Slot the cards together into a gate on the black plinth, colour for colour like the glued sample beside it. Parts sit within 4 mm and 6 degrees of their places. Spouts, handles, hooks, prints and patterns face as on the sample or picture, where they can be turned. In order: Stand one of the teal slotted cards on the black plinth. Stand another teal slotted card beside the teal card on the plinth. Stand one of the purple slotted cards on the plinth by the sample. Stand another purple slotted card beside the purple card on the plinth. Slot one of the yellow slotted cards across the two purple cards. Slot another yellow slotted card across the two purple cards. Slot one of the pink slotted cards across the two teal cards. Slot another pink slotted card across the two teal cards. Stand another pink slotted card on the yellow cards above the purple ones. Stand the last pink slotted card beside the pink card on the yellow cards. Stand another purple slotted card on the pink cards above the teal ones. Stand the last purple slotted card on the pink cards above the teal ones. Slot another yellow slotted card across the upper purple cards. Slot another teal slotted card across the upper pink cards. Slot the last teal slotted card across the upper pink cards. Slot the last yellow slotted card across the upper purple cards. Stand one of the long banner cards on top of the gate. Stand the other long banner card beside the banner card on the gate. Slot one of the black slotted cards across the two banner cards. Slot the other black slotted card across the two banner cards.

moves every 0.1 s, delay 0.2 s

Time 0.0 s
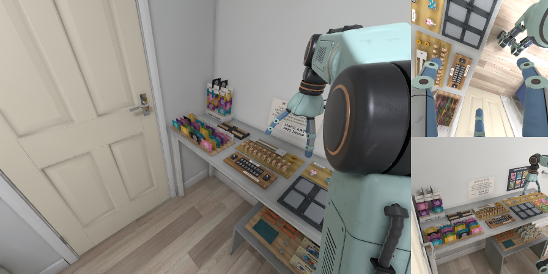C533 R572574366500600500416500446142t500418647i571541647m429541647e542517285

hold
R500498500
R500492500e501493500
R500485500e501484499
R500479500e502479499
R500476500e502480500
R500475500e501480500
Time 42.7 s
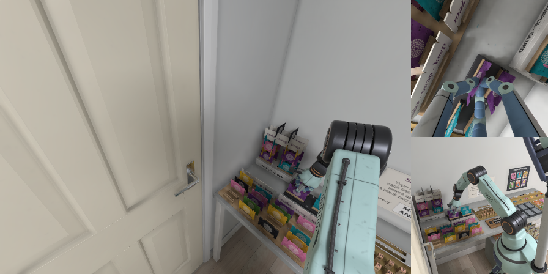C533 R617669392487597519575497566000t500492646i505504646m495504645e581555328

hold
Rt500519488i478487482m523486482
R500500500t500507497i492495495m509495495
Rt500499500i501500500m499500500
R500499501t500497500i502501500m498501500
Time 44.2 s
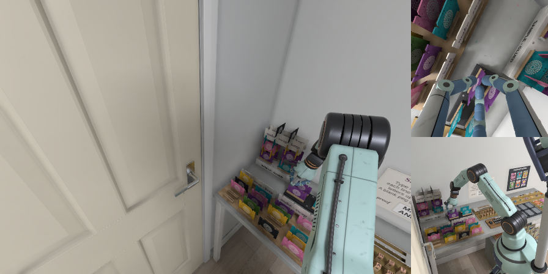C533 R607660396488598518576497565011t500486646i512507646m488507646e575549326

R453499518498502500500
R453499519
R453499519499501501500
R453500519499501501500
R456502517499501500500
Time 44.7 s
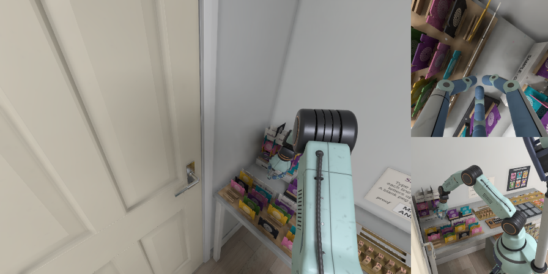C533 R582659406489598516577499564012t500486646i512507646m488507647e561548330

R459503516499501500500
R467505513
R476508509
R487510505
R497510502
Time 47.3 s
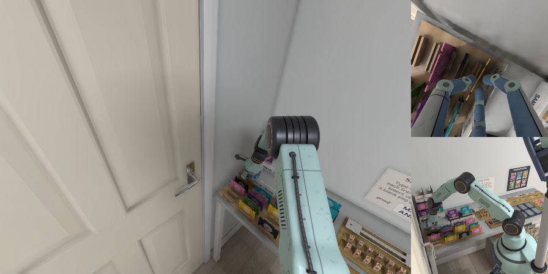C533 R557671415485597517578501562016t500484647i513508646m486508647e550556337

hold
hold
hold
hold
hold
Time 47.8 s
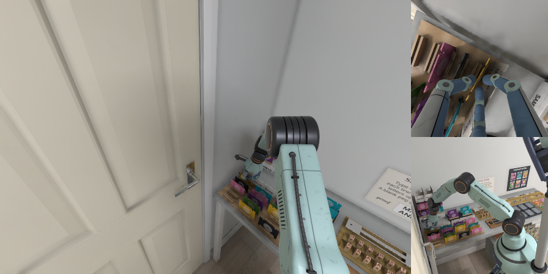C533 R557671415485597517578501562016t500484647i513508646m486508647e550556337

Rt500506500i496498500m504497500
hold
Rt500506500i496498500m505497500
Rt500506500i496497500m505497500
Rt500501499i496497500m505497499
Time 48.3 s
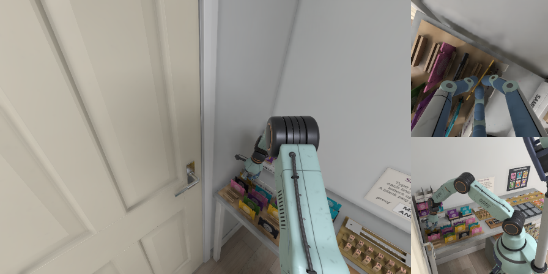C533 R557671415485597517578501562008t500489647i511506647m489507647e550556337

Ri495496500m506496499
Ri494496499m506496499
Rt500512495i490494493m510493493
Rt500522489i479488483m521487483
Rt500530482i471482472m529482472
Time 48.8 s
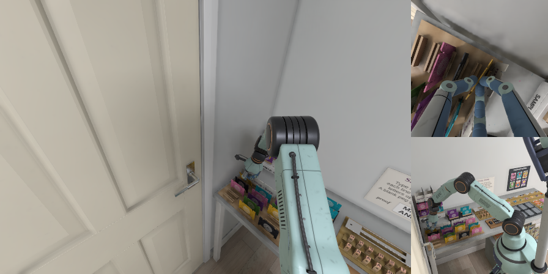C533 R557671415486597517578500562002t500489647i506504648m494505648e550556337

R500499500t500527482i471482472m529481472
R499495500i471482473
R500486500500499500500m528481473
R502473499500497500500
R508464498500492500500
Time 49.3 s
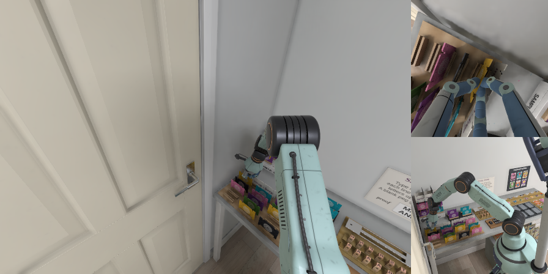C533 R556669415486597517578500562000t500493646i505505646m495505646e550555337

R518465495500483500500
R528469492500476500500
R535478490500473500500
R539486489500472500500
R541491489500472500500
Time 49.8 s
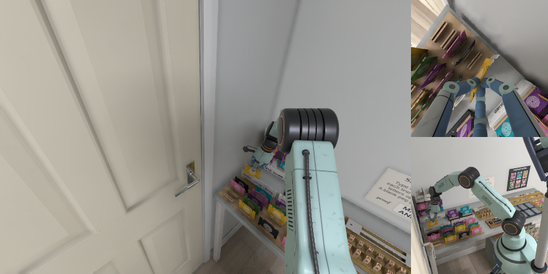C533 R566652412481597513557500582000t500493646i505505646m495505646e553548332

R542494488500472500500
R542495488500472500500
R541495488500472500500
R541495488500472499500
R543495488500471499500
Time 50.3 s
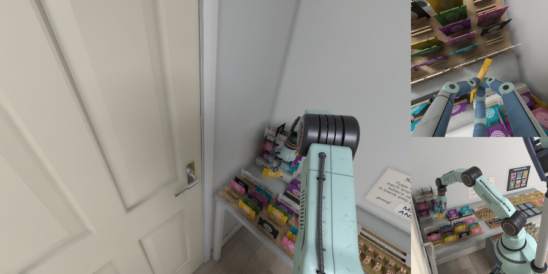C533 R588647405477597502507499600000t500493646i505505646m495505646e566552332

R542496488500471500500
R541498488500472500500
R542499487500472499500
R540501488500474499500
R536506490500481500500
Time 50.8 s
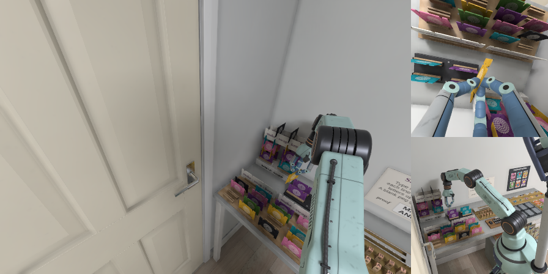C533 R614645397480597489449499586000t500493646i505505646m495505646e581563333

R529510492500488500500
R516515495500494499500
R505516498500498499500
R500512500
R500507500
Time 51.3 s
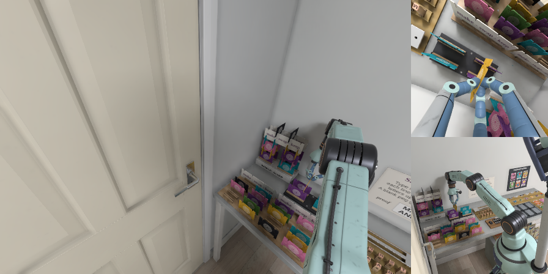C533 R627651393483597485432499574000t500493646i505505646m495505646e587571333

hold
hold
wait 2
R500500501500501500500
R501501501498504498500
R501503501496506497500
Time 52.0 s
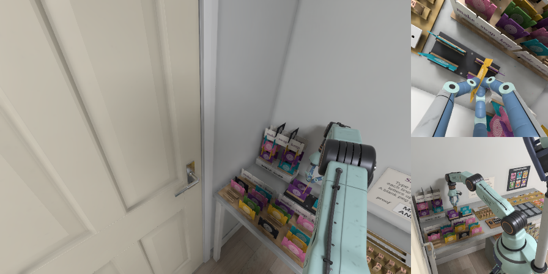C533 R627653393483597485433500574000t500493646i505505646m495505646e587572334

R500504501497505498500
R499504500
R499504499
R499504499
R500505500
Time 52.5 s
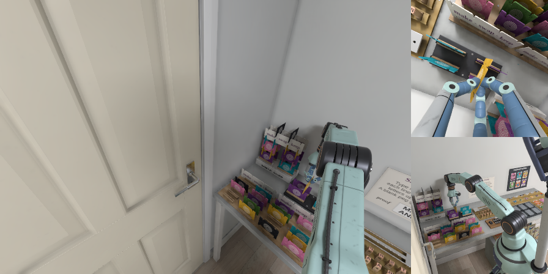C533 R627654393485597482438504578000t500493646i505505646m495505646e587574335

R500505500
R500504500
R500504500
R501505501499500499500
R501505502
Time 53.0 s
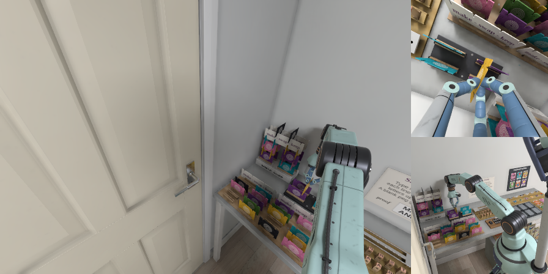C533 R627656393485597482438504578000t500493646i505505646m495505646e587574335

R501505502499500499500
R501505501
hold
hold
Rt500523485i474483477m526482477
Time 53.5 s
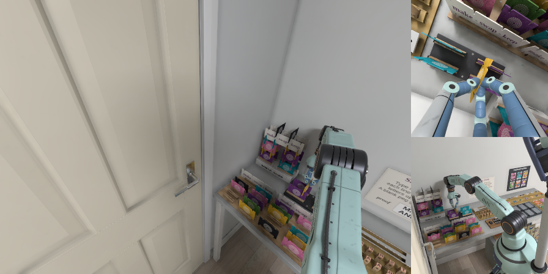C533 R627659393486597481438506578000t500493646i505505646m495505646e588577336

R500499500t500511494i487492491m513491491
Rt500499500i501500500m499500500
R500498500t500497500i502501500m498501500
R500496500t500496500i503502500m496502500
R500493500t500495500i504502500m495501500
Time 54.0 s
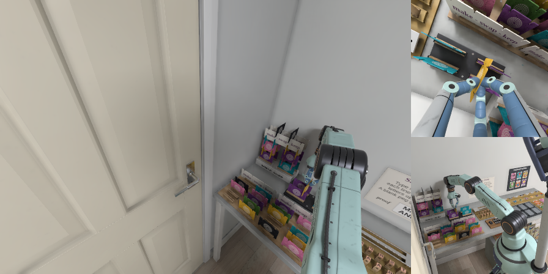C533 R627658393486597481438506578003t500491647i507506647m494507647e587577336

R500487500t500495500i504501500
R499483499t500497500m497500500
R493486495499503499500i502500500m498500500
R485491491500507498500
R479497486500515497500
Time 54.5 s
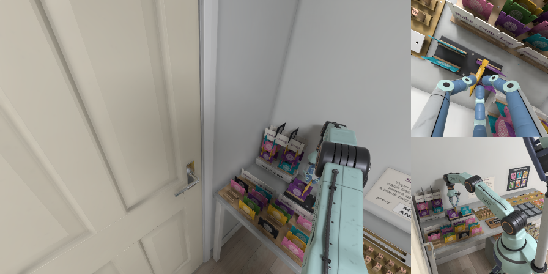C533 R627653393486597481439507579012t500485647i511507647m489508647e587574335

R475501483500522495500
R474503482500525494500
R474503483501525494500
R475503484501525494500
R475504484500526494500
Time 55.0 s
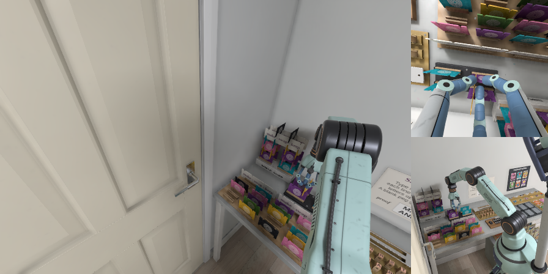C533 R614652385489598486471510595013t500485646i512508647m488508647e578555329

R475505483500526494500
R475505483500526494500
R475504484500525494500
R475505484501526494500
R475506484501525494500
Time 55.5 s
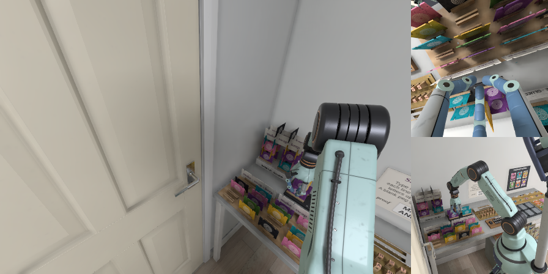C533 R601655376496600491520509597013t500485646i512508647m488508647e567542323

R475506484500525494500
R475506484500526494500
R476508484500525495500
R478510485500520496500
R481511488500514497500
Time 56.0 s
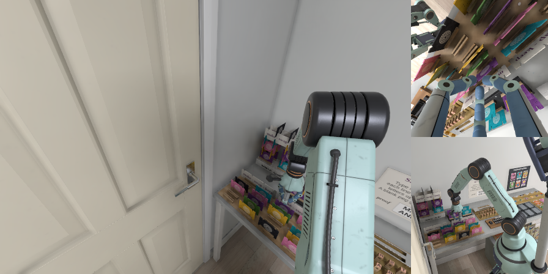C533 R587658367504600493564503577013t500485646i512508647m488508647e557534318

R488512493500507498500
R496512497
R500507500
R500502500
hold
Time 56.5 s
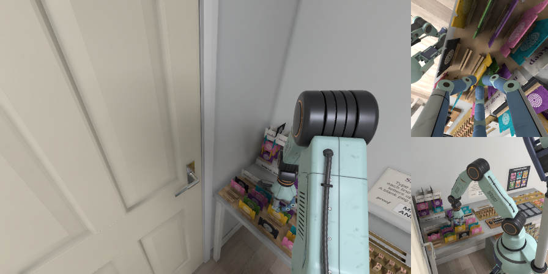C533 R580664363507599492577500564013t500485646i512508647m488508647e553534318

hold
R501502501500500501500
R501505501
R500507500
R500507500
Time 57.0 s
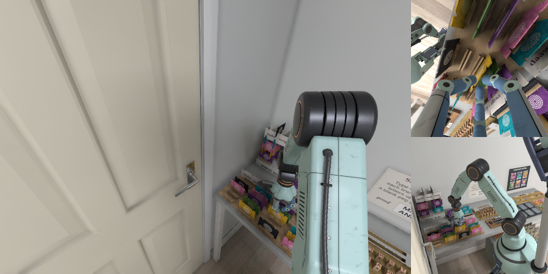C533 R581665363506600492577501564013t500485646i512508647m488508647e553535319

R500506500
R500504500
R499503499
R498502498
R498502498
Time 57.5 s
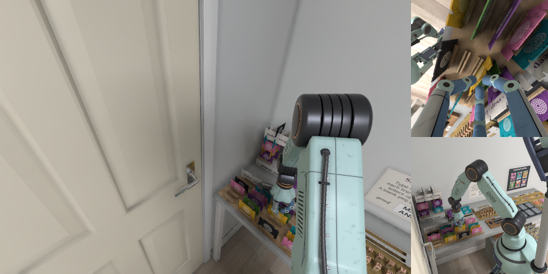C533 R580668363506600492577501564013t500485646i512508647m488508647e554536320

R498503498
R497505498
R498505499
R499504499
R499503499
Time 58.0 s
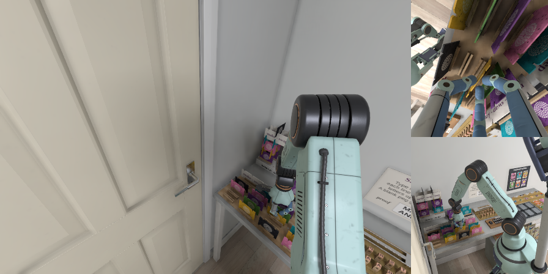C533 R579670362506600492576501564013t500485646i512508647m488508647e554537321

hold
R500501500
hold
hold
hold
